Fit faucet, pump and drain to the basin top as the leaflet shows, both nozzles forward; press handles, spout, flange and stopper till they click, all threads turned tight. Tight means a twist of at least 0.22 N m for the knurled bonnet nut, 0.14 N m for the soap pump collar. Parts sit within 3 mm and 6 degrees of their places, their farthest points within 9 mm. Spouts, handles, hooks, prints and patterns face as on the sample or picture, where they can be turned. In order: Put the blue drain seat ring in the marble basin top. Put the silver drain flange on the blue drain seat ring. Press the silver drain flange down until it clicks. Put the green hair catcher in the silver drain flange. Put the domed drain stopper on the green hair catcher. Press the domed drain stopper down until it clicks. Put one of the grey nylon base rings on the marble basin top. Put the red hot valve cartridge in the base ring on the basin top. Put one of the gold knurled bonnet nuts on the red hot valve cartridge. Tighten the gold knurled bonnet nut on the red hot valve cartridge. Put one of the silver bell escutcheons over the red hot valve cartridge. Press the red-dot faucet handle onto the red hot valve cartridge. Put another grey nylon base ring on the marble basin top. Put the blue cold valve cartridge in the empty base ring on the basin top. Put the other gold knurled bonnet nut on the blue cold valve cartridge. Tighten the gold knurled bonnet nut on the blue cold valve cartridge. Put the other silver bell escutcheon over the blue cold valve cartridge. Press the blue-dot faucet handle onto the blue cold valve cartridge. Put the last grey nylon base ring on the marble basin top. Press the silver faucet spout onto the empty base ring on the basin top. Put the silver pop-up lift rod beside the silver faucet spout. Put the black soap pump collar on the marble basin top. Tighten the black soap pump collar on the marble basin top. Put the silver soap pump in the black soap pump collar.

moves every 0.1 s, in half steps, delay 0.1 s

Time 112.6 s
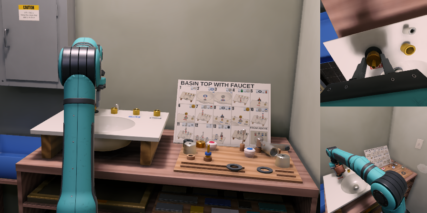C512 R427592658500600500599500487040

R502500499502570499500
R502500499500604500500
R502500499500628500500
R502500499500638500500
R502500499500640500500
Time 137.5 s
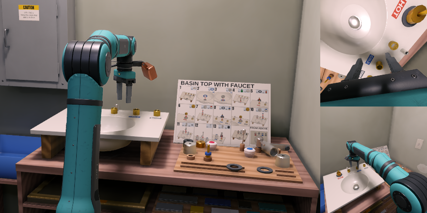C512 R467581639499600500443500582067

R652524427501480497500
R652526427501480497500
R651528425501480497500
R651530425499478498500
R649536426499480498500
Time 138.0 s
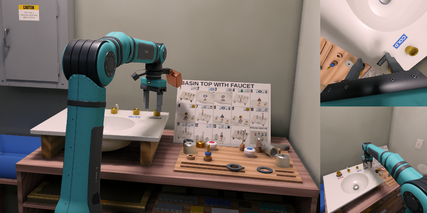C512 R498587624500600500431500573067

R645544428499480498500
R637558433501482497500
R626572438499482498500
R599580451499486498500
R570580465499490498500
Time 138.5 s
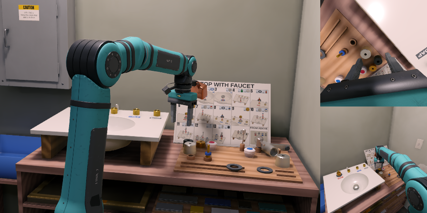C512 R527598610500600500422500562067

R537566480
R518548491
R505528496
hold
hold
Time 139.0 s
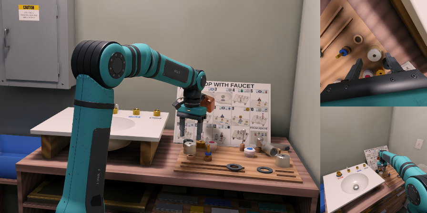C512 R534610607500600500420500560067

hold
hold
hold
hold
R496496500
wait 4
R499510503
R500524506
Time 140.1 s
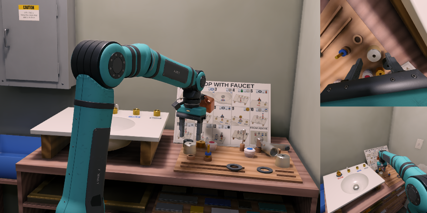C512 R534610607500600500420501560067

R500542506
R499550503
R497544499
R497532499
R497518499
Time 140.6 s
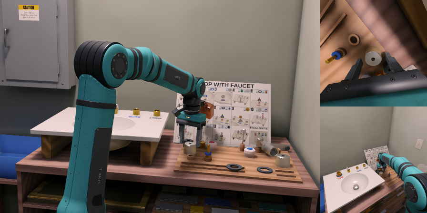C512 R534618608500600500420501560067

hold
hold
R499496498500500500478
hold
hold
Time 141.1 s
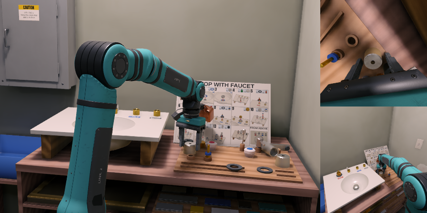C512 R534621608500600500420500560056

hold
R499496498502500499494
hold
hold
R497498499500500500500
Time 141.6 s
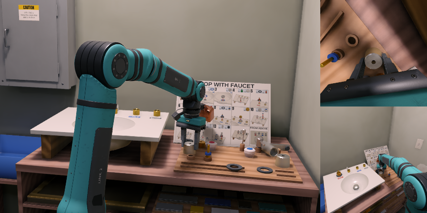C512 R534621608500600500420500560048

hold
hold
R497484499
R497466499
R490432502
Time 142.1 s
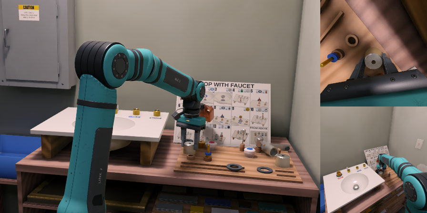C512 R534620609500600500420500560048

R481404506
R462384513
R444378523
R425386533
R410396539
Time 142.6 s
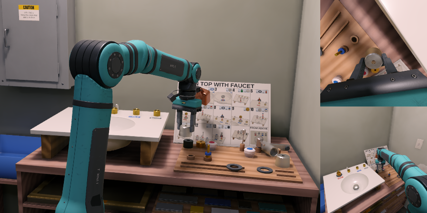C512 R526598612501600500420500560048

R397410544
R390422547
R383434552
R379442554501500502500
R376448555
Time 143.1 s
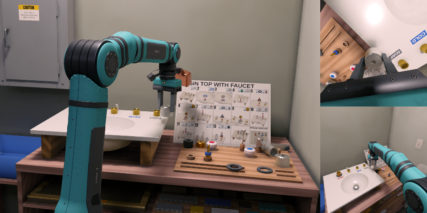C512 R507584621501600500420501560048

R376454555
R374460556
R372464557
R372468557
R372468557
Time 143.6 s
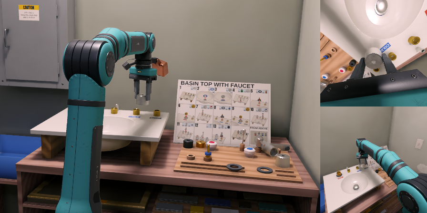C512 R479575634500600500420500560048

R372470557
R372470557
R371470559
R372470557
R373476559
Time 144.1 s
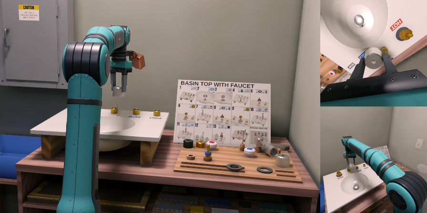C512 R453570646500600500420500560048

R374484556
R379504554
R392524548
R423550534
R456566518
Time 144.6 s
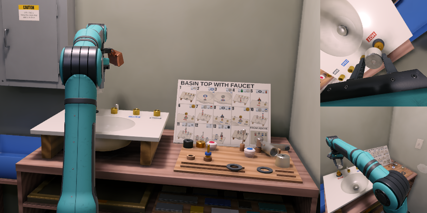C512 R431570656500600500420500560048

R483562505
R496546500
R499524498
R501510497
hold
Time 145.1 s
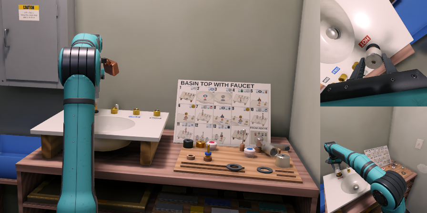C512 R427581658500600500420500560048

hold
R502496499
hold
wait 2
R504496498
hold
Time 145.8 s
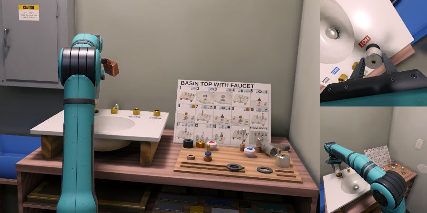C512 R427581658500600500420500560048

hold
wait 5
R501498497
R500502496
R500506496
R500510496
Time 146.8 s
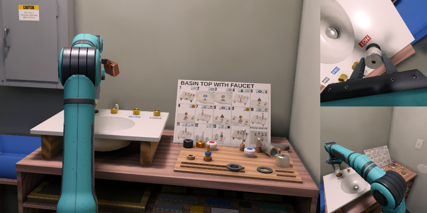C512 R428582658500600500420500560048

R501510497
R501510497
R501510497
R499510498
R499510498
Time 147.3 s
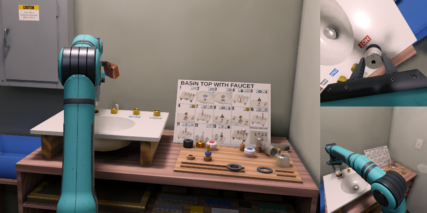C512 R428585658500600500420500560048

R499510498
R501510497
R501510497
R501510497
R501510497
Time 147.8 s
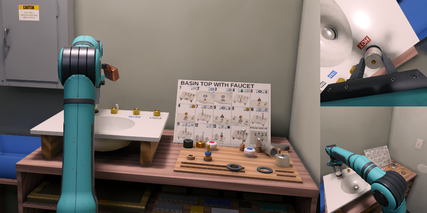C512 R428587658500600500420500560048

R501510497
R501510497
R502510499
R500510500
R500508500
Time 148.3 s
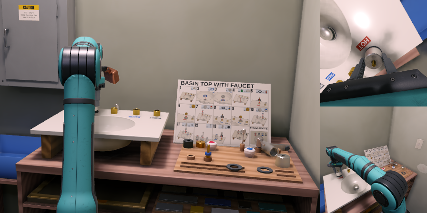C512 R428591658500600500420500560048

hold
hold
R501496497
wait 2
R501496497498500501515
hold
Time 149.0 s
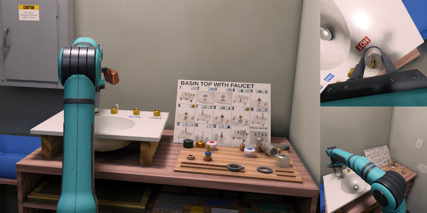C512 R428591658500600500420500560061

hold
hold
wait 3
R501484497
R501466497502500499500
R503434497
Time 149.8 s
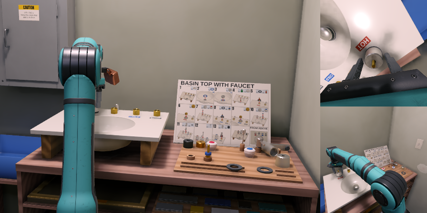C512 R428591658500600499420500560063

R508412494
R538412487500506500500
R573430477500512500500
R613462465500518500500
R642490457500522500500
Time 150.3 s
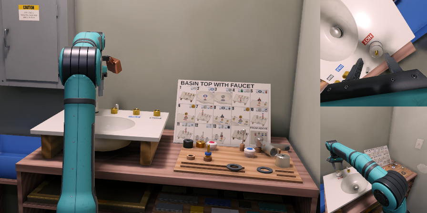C512 R432577656500600500422500562063

R657512451500526500500
R663524449500526500500
R661530449500526500500
R661530449499526498500
R662530451499526498500
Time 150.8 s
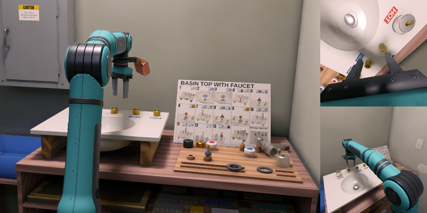C512 R462578647499600500433499574063

R663532450499526498500
R663532449499526498500
R663532449499526498500
R661530449499526498500
R661530449499526498500
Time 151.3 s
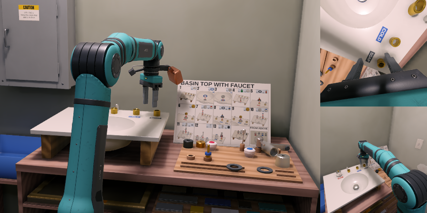C512 R495585638499600500448499585063

R662532451501526497500
R662532451501526497500
R659538450499526498500
R657542451499526498500
R652554453499524498500
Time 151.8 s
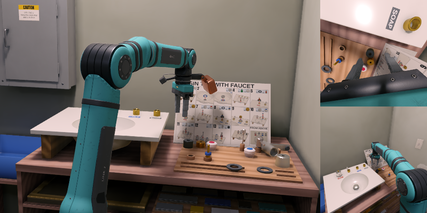C512 R528592628499600500465499594063

R640566456499522498500
R610574463499518498500
R580576474499512498500
R546564486499508498500
R523548493
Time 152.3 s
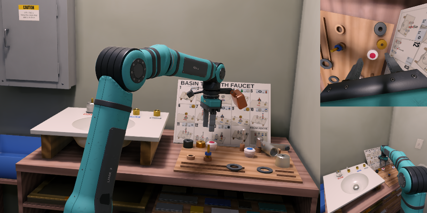C512 R555605620499600500479500598063

R507528495
R501512497
hold
hold
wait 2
R497496499
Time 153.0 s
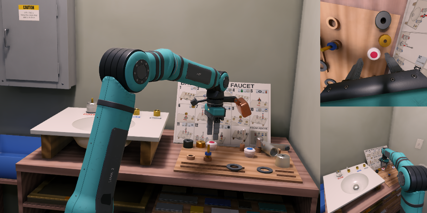C512 R558612619500600500481500598063

R495496498
hold
hold
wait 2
R497510499
R497522499
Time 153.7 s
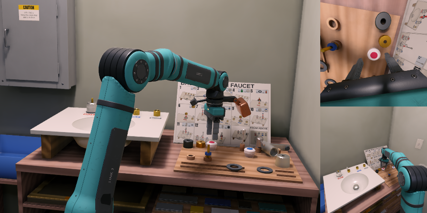C512 R557612619500600500481500598063

R497540499
R497546499
R497542499
R497530499
hold
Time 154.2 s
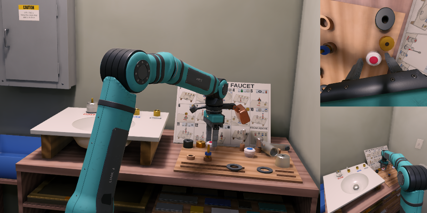C512 R557620619500600500481500598063

hold
R499498498
R499496498502500499470
hold
hold
hold
